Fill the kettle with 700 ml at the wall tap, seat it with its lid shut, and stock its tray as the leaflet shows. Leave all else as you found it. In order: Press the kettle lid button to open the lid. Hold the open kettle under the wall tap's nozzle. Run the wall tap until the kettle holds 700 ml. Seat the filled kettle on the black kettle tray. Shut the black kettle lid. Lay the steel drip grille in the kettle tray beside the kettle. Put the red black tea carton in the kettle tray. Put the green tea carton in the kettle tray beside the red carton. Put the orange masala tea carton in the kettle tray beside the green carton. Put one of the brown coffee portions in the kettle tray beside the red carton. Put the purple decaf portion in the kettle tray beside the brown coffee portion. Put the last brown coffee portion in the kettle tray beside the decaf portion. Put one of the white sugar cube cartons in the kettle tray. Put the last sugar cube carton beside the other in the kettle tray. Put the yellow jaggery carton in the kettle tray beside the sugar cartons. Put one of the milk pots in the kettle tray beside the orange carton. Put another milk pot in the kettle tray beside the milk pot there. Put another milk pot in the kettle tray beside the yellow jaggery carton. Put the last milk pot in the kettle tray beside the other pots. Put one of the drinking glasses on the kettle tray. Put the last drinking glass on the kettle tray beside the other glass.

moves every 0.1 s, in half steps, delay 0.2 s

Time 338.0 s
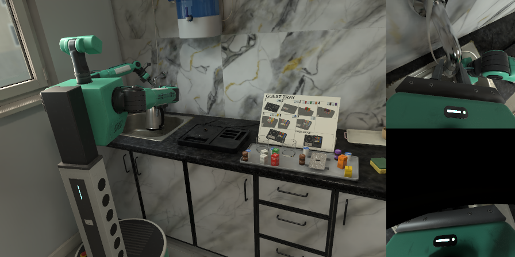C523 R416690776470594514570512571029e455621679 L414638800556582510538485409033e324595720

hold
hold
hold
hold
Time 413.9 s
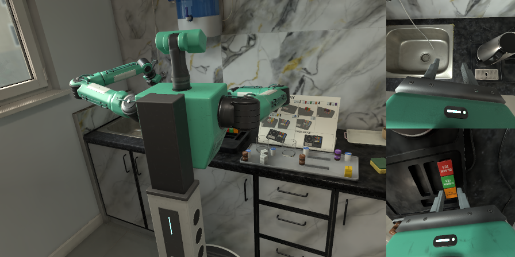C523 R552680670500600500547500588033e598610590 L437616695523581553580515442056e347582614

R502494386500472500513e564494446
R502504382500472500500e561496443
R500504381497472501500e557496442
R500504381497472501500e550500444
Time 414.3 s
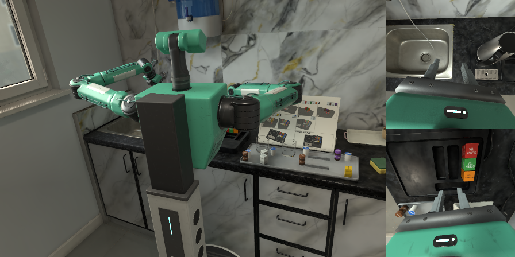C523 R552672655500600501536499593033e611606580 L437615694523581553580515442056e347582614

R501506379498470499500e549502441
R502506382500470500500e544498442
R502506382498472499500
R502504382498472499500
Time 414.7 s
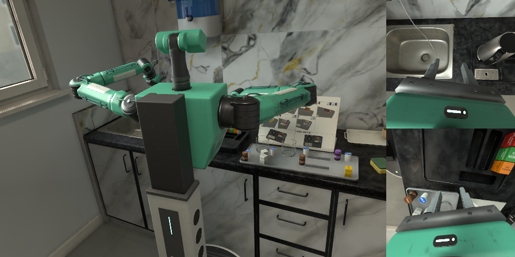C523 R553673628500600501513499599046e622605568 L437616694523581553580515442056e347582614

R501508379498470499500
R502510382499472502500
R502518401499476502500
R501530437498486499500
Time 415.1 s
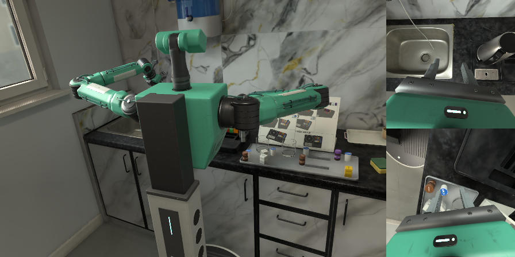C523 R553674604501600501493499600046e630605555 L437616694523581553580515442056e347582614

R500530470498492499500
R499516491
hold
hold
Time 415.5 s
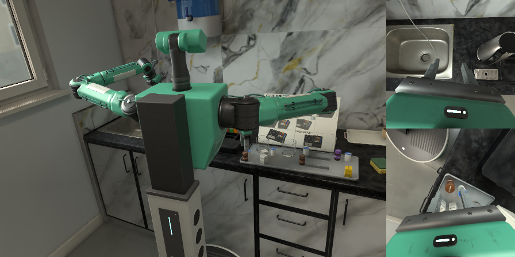C523 R553680590500600500481500598046e634608548 L437615694523581553580515442056e347582614

hold
hold
R501500498
hold
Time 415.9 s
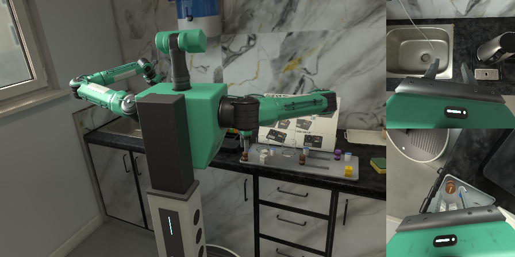C523 R553680590500600500480500598046e634608547 L437616694523581553580515442056e348582614

hold
hold
hold
hold
hold
R499500497
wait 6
R503516497
R503532497500502500500e497514501
R503540497e497518501
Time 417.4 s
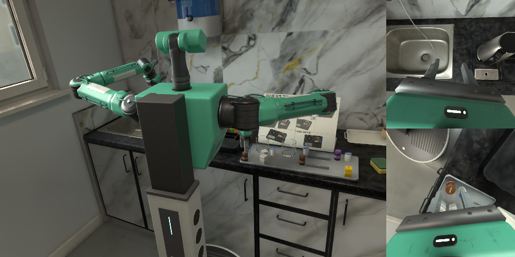C523 R553680589500600500480500598046e634609548 L437616694523581553580515442056e348582614

R501534498e497516503
R501522498e497512501
Re499500502
hold
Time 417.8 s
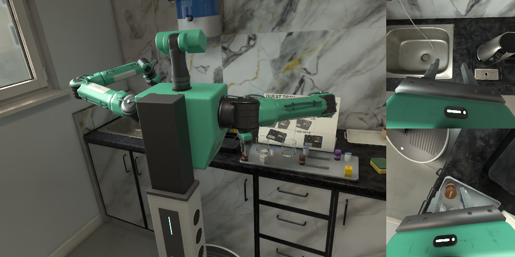C523 R553688589500600500481500598046e633612548 L437616694523581553580515442056e348582614

hold
hold
R501498498500500500481
hold
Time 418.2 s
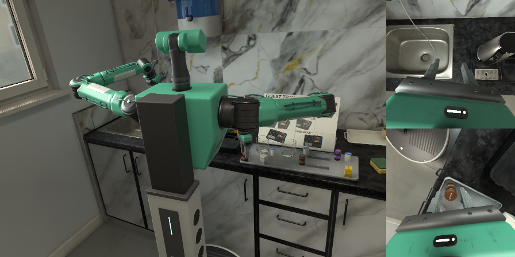C523 R553689589500600500481500598046e633612548 L437615694523581553580515442056e348582614

hold
hold
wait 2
R495480490
R490462486
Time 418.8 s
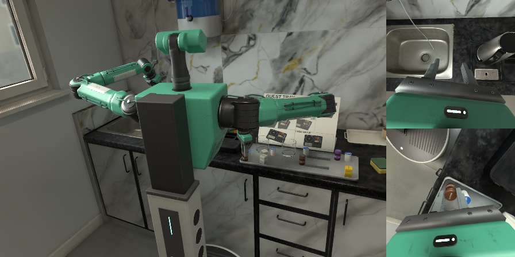C523 R553689589500600500481500598029e633612548 L437616694523581553580515442056e348582614

R483444505502506501500
R476440532500514500500
R476452568500520500500
R478474592500524500500
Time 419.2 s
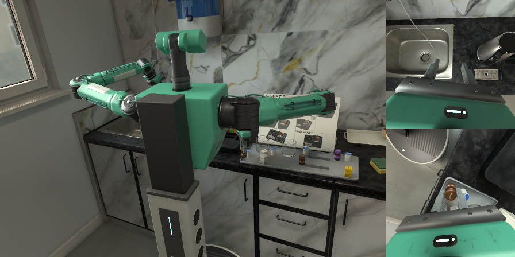C523 R550680590500600500484500599029e633609549 L437615694523581553580515442056e348582614

R480488603500526500500
R481490601500526500500
R481488601502524501500e457496561
R483488602502524501500e456494558
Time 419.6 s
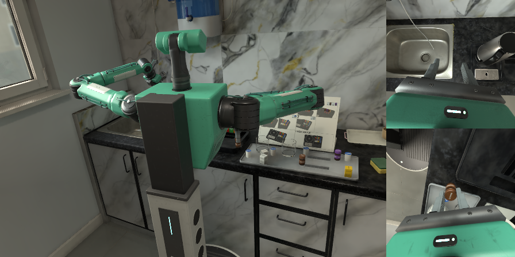C523 R546675609500600499501501600029e626607562 L437616695523581553580515442056e348582614

R482488604502526501500e449496560
R483490602502526501500
R483488602502526501500
R483490602502524501500
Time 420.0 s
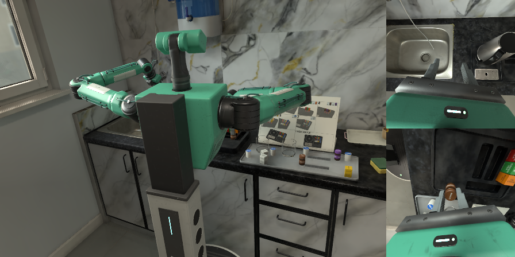C523 R542673628500600500517500599029e617606574 L437615694523581553580515442056e347582614

R481488601502524501500
R481492600500524500500
R484504598501524498500e424504551
R485518588503522499500e426510546
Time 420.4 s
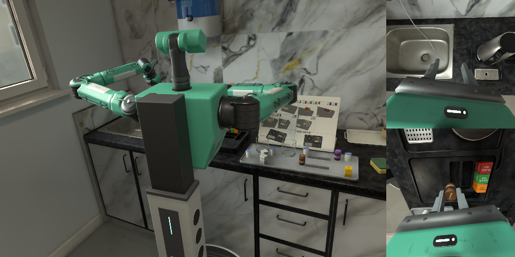C523 R538671650500600500535500594029e605607585 L437616694523581553580515442056e347582614

R492534552502514501500e453518526
R498542516
R504528499
R503508497503500499500
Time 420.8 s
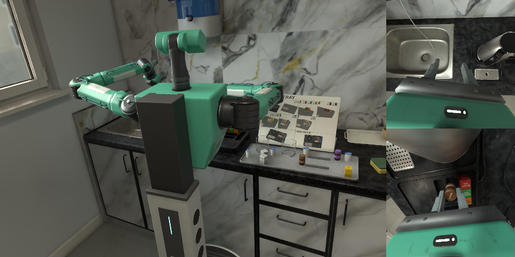C523 R535676668500600499548501588029e591608594 L437616695523581553580515442056e347582614

hold
hold
hold
hold
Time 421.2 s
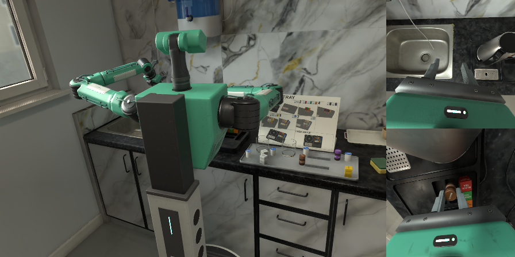C523 R535679668500600500548500588029e590610594 L437615694523581553580515442056e347582614

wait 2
R501504498
R499508497
R498510499
R498510499
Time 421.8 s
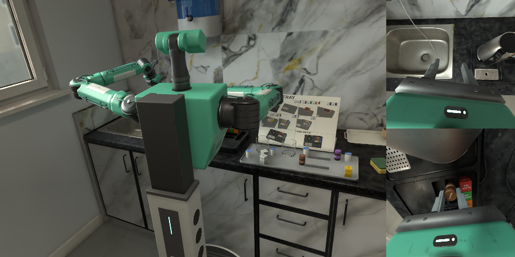C523 R535679668500600500548500588029e590610594 L437616694523581553580515442056e347582614

R499514497
R499518497
R499522497
R498524499
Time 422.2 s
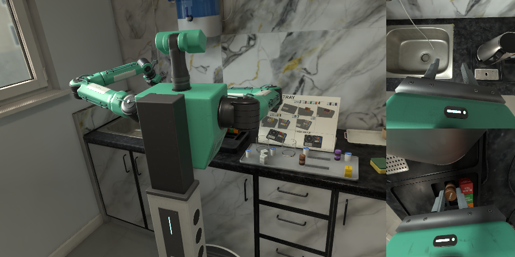C523 R535682669500600500548500588029e590612594 L437616694523581553580515442056e347582614

R498522499
R499518497
hold
R501502498500500500497
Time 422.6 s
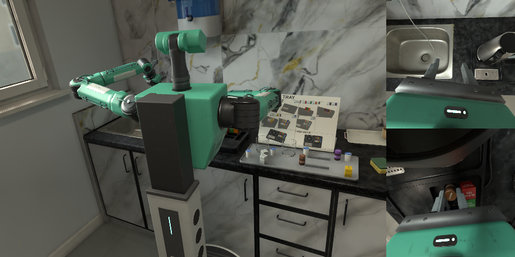C523 R534686669500600500548500588029e588615595 L437616694523581553580515442056e347582614

hold
hold
hold
R501500496
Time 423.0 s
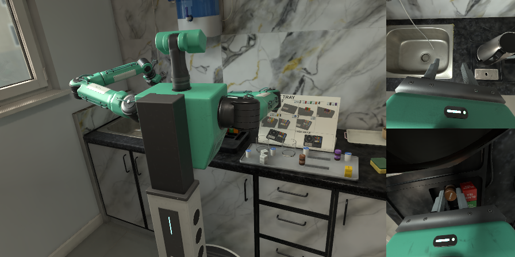C523 R534688669500600500548500588029e588616595 L437615694523581553580515442056e347582614

hold
hold
R501500496500500500505
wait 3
R501486498
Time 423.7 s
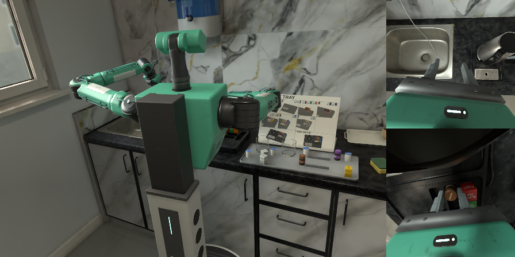C523 R534688669500600500548500588034e588616595 L437616694523581553580515442056e348582614

R501464498
R501434496e505464504
R501406496e510446501
R512396490
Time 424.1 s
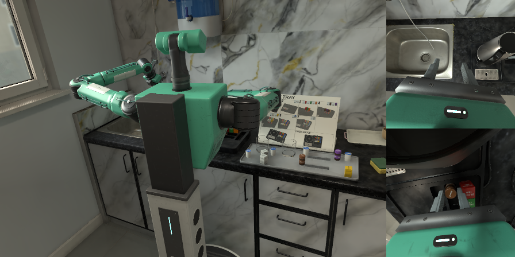C523 R534684669500600500548500588034e588615595 L437616694523581553580515442056e347582614

R532404475
R558432457
R580468442
R592498433500500500512e581498440
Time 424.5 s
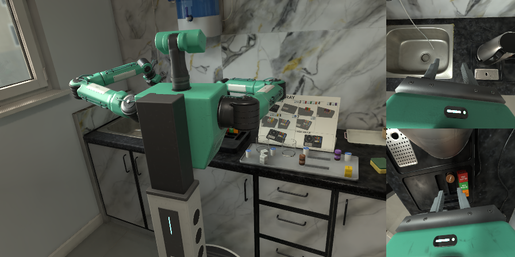C523 R538664666500600500548500588034e594604593 L437616694523581553580515442056e347582614

R594508432e583500430
R593508431e578502426
R593510431e569504427
R593510431e563502425
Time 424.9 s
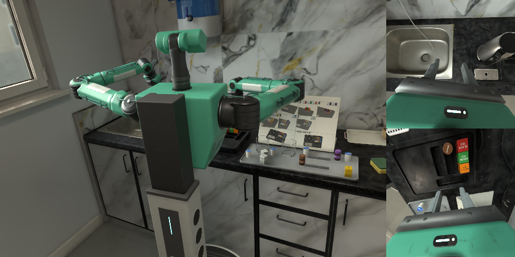C523 R557663653500600501548499588046e611602580 L438615694523581553580515442056e347582614

R594510432e561504420
R594510432e555504418
R594510432e549504416
R593508431e546500412 Le501496503
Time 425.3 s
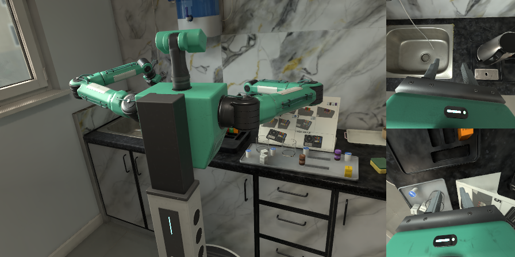C523 R574665641500600501548499588046e626602563 L437616694523581553580515442056e347581614

R593510431e539498414
R594508432
R593506431
R593510431
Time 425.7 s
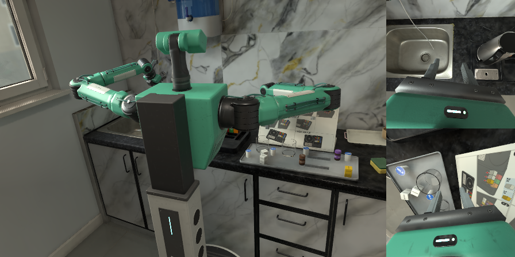C523 R596668625500600501548499588046e636602544 L437616694523581553580515442056e347582614

R592510433
R592510433
R593510431e511496417
R594510432e507494422
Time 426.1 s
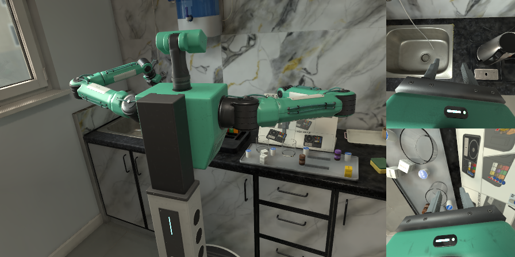C523 R615670611500600500548500588046e641603525 L438615694523581553580515442056e347582614

R592508433e503496427
R593508431e500496434
R593508431
R593510431
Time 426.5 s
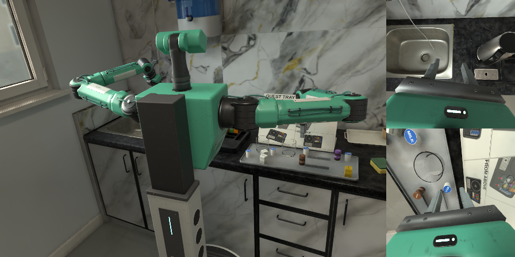C523 R634672597500600500548500588046e643602507 L438615694523581553580515442056e347582614

R590510432
R590510432
R592512433
R575520444
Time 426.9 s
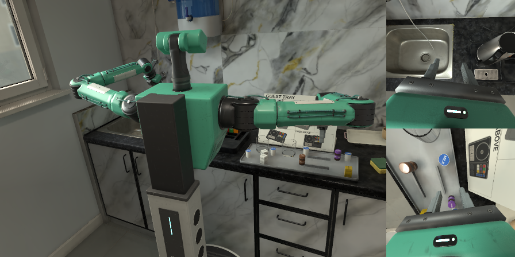C523 R654674583500600500548500588046e642601494 L438615694523581553580515442056e348582614

R546530466
R519530483
R504516495
hold
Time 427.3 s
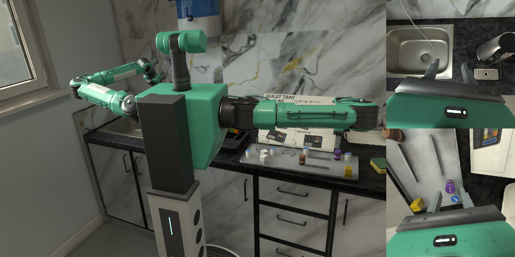C523 R667679574500600501548500588046e641602487 L438615694523581553580515442056e348582614

hold
hold
hold
hold
hold
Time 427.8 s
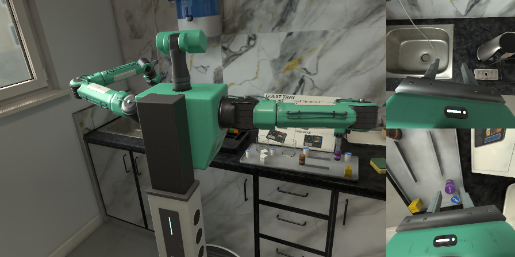C523 R668681574500600500548500588046e641602487 L438615694523581553580515442056e348582614

R496496499
hold
R498498499
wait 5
R497514497
R497532497498498499500
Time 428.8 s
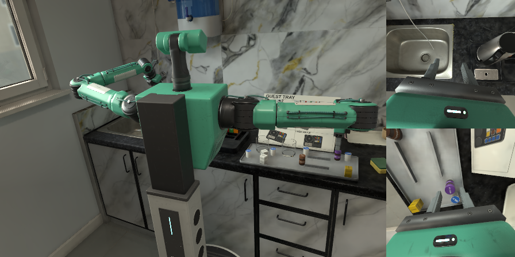C523 R668681574500600500548500588046e641602487 L438615694523581553580515442056e348582614

R497538497
R500534500500500500500
R499520497
hold
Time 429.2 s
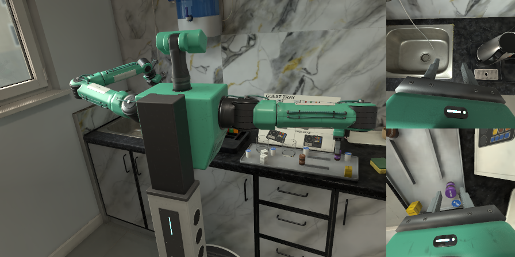C523 R667686573500600499548500588046e641603489 L438615694523581553580515442056e348582614

hold
hold
R500498500500500500481
R500498500
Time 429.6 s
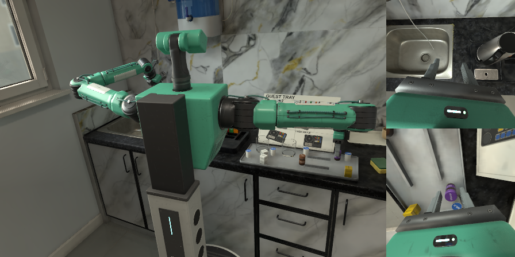C523 R667689573500600500548500588046e641604489 L438615694523581553580515442056e348582614

hold
hold
hold
hold
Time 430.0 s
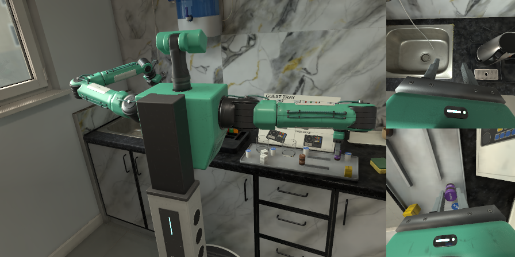C523 R667689573500600500548500588029e641604489 L438615694523581553580515442056e348582614

R498476499
R498450499e500484494
R496420501
R488404504
R465412521
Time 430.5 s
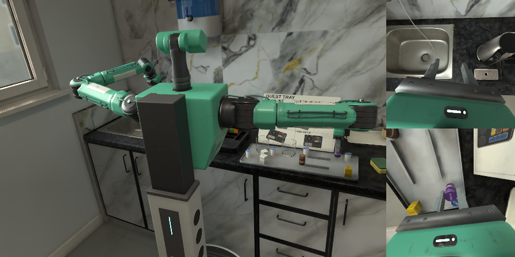C523 R667683574500600500548500588029e641603488 L438615694523581553580515442056e348582614

R440434542
R420462558
R411484564
R407496564e509500558
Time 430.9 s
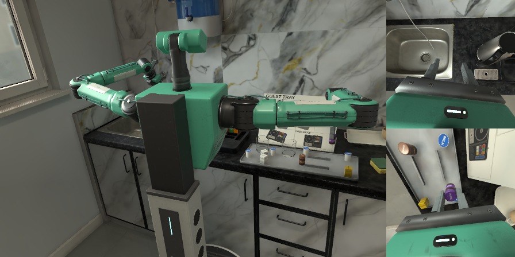C523 R659667580500600500548500588029e641600488 L438615694523581553580515442056e348582614

R408496563e507498564
R407494564e505500570
R407494564e503500575
R409496565
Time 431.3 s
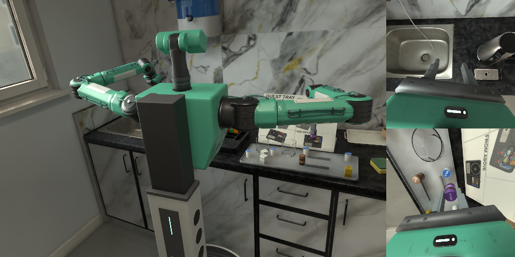C523 R640666593500600499548500588029e643600499 L438615694523581553580515442056e348582614

R409496565
R409496563502500501500
R409494563
R409494563e484498592
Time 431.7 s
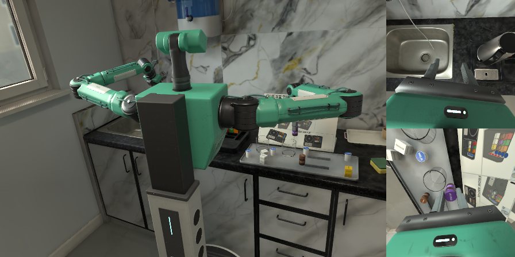C523 R621665607500600499548501588029e643601515 L438615694523581553580515442056e348582614

R409496563 Le501500503
R409494565e472502596
R409492563e466512594
R408500563e462510595
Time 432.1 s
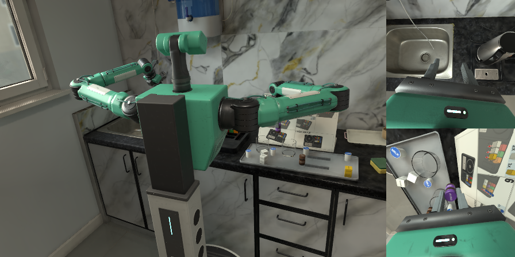C523 R602664621500600500548500588029e639600534 L438615694523581553580515442056e348583614

R411496564
R409496563
R409492565
R409494563
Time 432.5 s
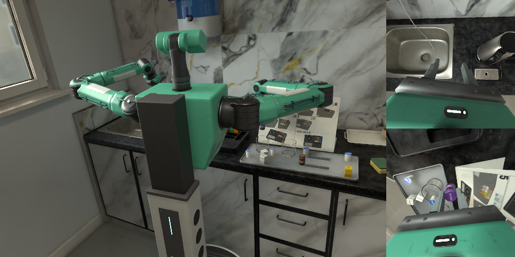C523 R583664635500600499548500588029e632601553 L437616694523581553580515442056e347582614

R412494562e436502583
R412494562e431500581
R410496561e425496579
R412500562
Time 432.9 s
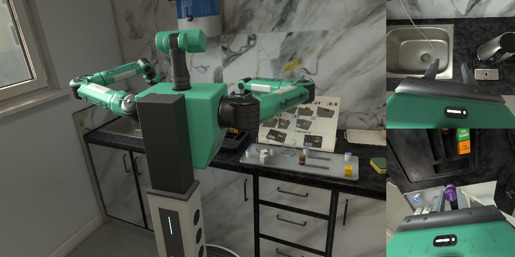C523 R564663649500600499548500588029e620602571 L437615694523581553580515442056e347582614

R415508561
R433540544
R456568527
R483574513
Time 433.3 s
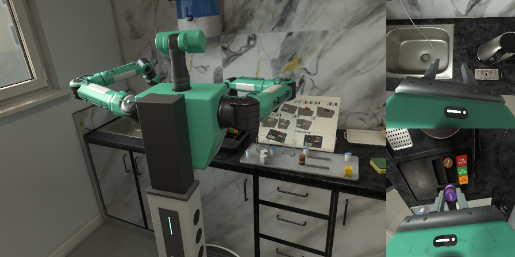C523 R545664662500600499548500588029e603602587 L437616695523581553580515442056e347582614

R497558503e485528505
R501530498
hold
hold
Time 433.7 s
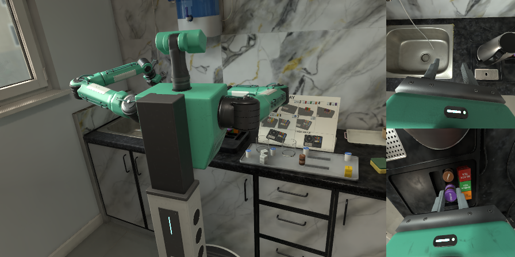C523 R541677665500600500548500588029e597610591 L438616694523581553580515442056e348582614

hold
R503498497
hold
R504498495
